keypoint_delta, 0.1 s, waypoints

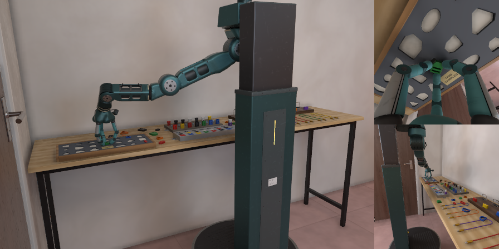R -384 389 1319, 0 100 0, 59 0 -81, 25, tips 0 -20 152, 19 11 152, -18 10 152. Base. Camera 426, -1 24 97, 100 3 0

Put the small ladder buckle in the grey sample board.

R505487501497499497488500502t500502499i497499500m502499499 B500500500
